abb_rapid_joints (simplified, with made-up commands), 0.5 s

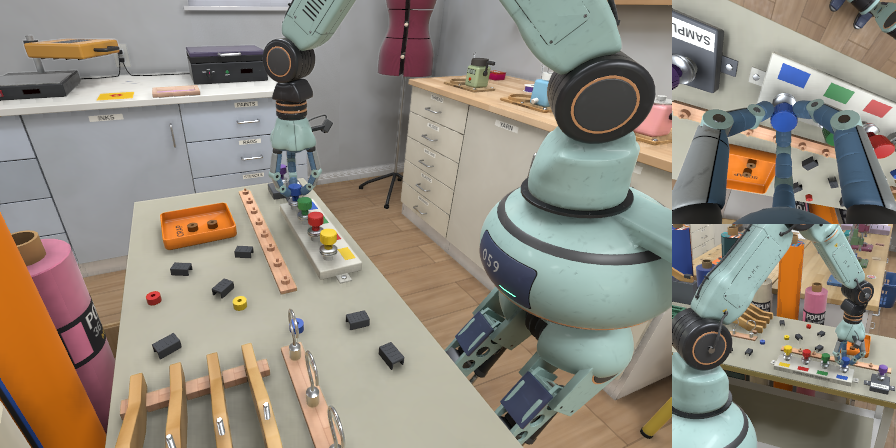R joints 34 30 105 8 38 -127, 389 -272 70, 1 0 -100, 5 100 0, 25, tips 0 -21 147, 18 9 147, -17 10 147. Torso joints 271. Base. Camera 507 478 412, -23 -84 -50, -96 26 1
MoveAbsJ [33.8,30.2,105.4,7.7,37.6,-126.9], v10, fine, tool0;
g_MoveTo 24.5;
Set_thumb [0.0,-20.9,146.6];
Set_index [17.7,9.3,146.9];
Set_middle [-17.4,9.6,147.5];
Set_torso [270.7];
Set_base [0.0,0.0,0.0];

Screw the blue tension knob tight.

MoveAbsJ [33.7,30.4,105.3,7.7,37.8,-66.2], v10, fine, tool0;
g_MoveTo 6.1;
Set_thumb [0.0,-3.9,138.8];
Set_index [-1.3,0.0,135.6];
Set_middle [2.2,-2.1,135.0];
Set_base [-0.1,0.0,0.0];
